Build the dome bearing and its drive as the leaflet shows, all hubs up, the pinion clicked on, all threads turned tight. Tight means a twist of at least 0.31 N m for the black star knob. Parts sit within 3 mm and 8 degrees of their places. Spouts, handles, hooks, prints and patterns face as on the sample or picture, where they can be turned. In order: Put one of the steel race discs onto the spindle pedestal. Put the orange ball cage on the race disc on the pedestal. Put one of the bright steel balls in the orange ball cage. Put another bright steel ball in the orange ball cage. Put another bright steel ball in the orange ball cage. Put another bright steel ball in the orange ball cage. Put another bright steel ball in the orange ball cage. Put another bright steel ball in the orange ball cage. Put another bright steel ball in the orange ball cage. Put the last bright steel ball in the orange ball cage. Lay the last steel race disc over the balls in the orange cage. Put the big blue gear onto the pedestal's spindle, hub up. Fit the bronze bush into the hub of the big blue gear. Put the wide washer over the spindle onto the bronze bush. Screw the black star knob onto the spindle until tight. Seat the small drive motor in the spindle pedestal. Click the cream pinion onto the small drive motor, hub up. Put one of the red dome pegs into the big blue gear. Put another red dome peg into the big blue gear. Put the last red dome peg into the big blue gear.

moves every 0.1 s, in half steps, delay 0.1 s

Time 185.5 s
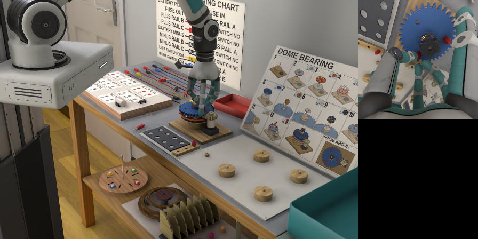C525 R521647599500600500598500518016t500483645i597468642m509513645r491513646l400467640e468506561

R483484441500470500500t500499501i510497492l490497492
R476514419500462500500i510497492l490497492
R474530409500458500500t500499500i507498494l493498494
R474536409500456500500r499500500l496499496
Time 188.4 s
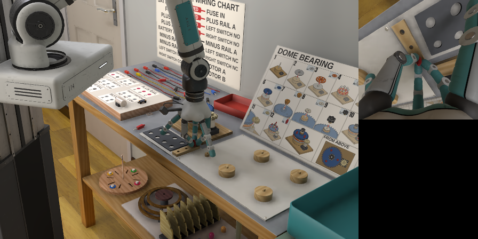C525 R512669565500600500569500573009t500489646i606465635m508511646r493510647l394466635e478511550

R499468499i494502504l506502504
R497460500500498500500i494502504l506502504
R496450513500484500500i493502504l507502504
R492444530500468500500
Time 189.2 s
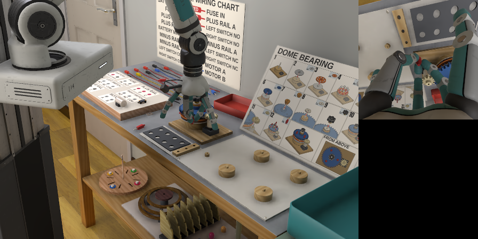C525 R510650577500600500541500591009t500489646i592470644m508511646r493510647l407470644e466499551

R485448589500442500500i498500501l502501501
R485458589501442501500
R485492580501442501500
R487524566500448500500
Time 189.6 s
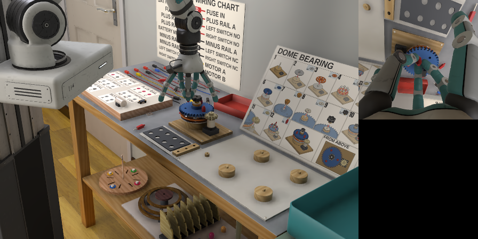C525 R507640597500600500497500600009t500489646i589471645m508511646r493510647l410471645e459496558

R494542537500470500500
R498542511503490500500
R497526497
hold
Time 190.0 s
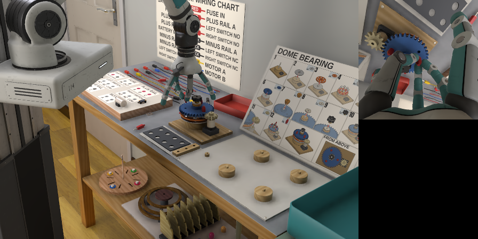C525 R506647607500600500472500596009t500489646i589471645m508511646r493510647l410471645e461503565

hold
hold
hold
R499500499
R500502497
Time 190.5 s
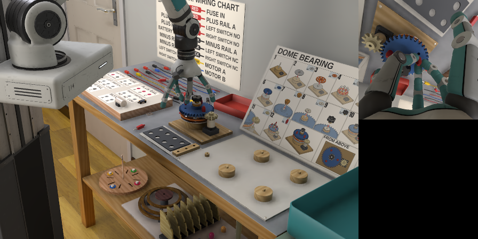C525 R506648607500600500472500596009t500489646i589471645m508511646r493510647l410471645e461503565

R498506496
R497508497
R497510500
R499510499
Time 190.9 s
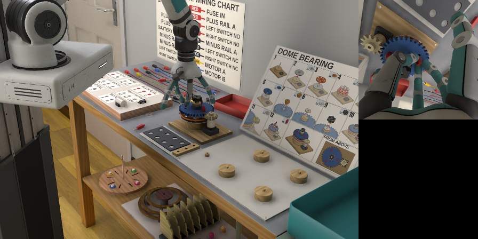C525 R506650606500600500472500596009t500489646i589471645m508511646r493510647l410471645e462504565

R499510499
R499508499t500507496m495494495l501500500
hold
hold
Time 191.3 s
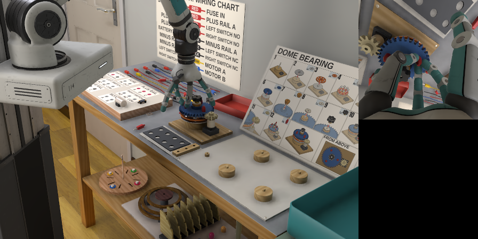C525 R506652606500600501472500596008t500489646i589471645m507510646r493510647l411471645e463506566

hold
Rt500510494i502500499m494493495r506491494l498500499
R499502499t500518489i504499498m490487491r510485489l496499498
R499508499t500524483i503499498m487482486r514481484l497499499
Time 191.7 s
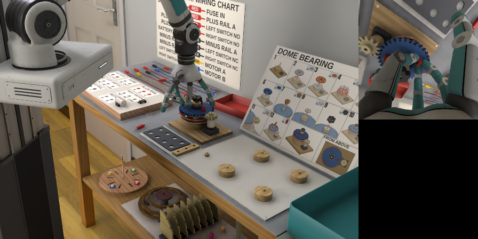C525 R506653606500600501472500596008t500489646i590471645m507510645r493510647l410471645e463506566

R497512497i500500499r514481484l499500500
R497514497i498501501l502500501
R497514497
R497512497m487483486l502501501
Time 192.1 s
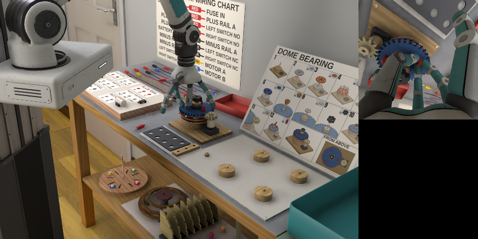C525 R506654606500600501472499596007t500489646i590471644m507510645r493509646l409470644e464507567

hold
hold
R497502497t500512493m493491494r507490494
R497494497t500501500m500499500r500499500l500499500
R499492499t500499500m501500500r500500499
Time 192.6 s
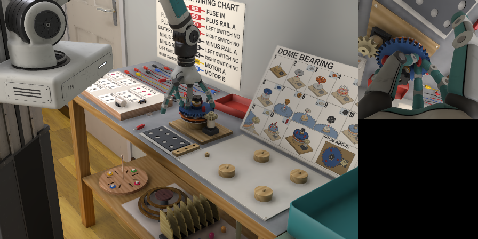C525 R506654606500600501472499596007t500489646i590471645m507510645r493509646l410471645e464507567

Rm500500499r500500499
R497492497t500500499m500500499r500500499
R497488497t500500499m500501499r500501499
R499468499t500497499m502503499r498503499
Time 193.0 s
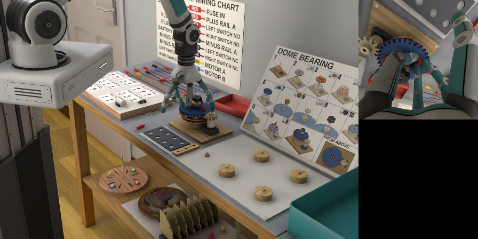C525 R506653606500600500472500596011t500487646i590471645m508511646r491511647l410470645e463506567

R499444499t500499499m501501500r500501499
R500420497t500495500i509497495m503504501r497504500l491498495
R504406498t500492501i513496492m505506501r496506501l487496492
R523406502t500489501i513496492m506509501r494509501l487496492
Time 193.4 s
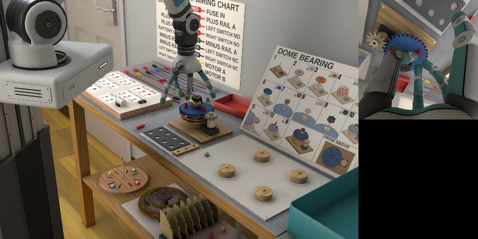C525 R506642606500600501472499596016t500484645i591471644m510513645r490513645l409470644e459499562

R539418505t500491501i512496491m505508501r495508501l487496491
R541442505i509497493m503505501l490497492
R534464504i507497494l492498494
R517482502r499501500
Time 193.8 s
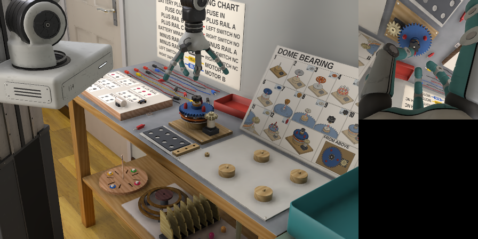C525 R513625607500600501472499596038t500473647i607466634m516522646r485522647l392465633e455494557

R503492500i503499498l497499498
Ri502499498
Ri502500499
Ri501500499
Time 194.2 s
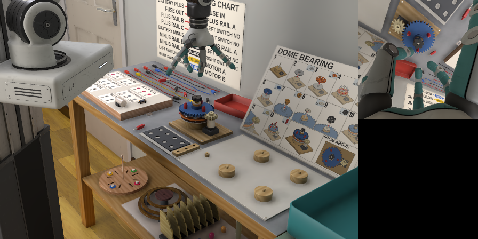C525 R516622608500600500472500596039t500472647i612463630m516523647r484523647l388464630e456494557

Rl498499498
hold
hold
Ri502499498l500500499
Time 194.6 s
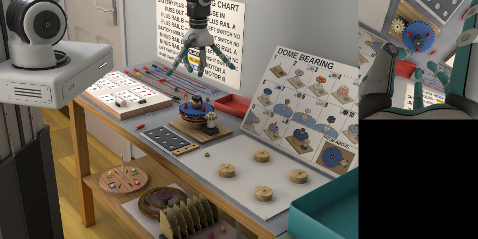C525 R516622608500600500472500596039t500472647i610464632m516523647r484523647l388463630e456494557

hold
hold
Ri504499496
Rl500500501
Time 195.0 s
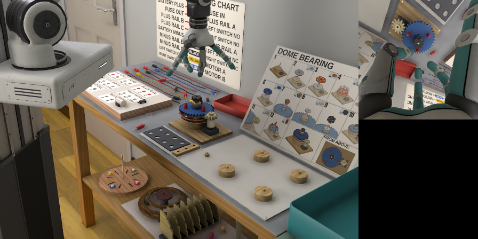C525 R516622608500600500472500596039t500472647i609464633m516523647r484523647l388463629e456494557

hold
Rl500500501
hold
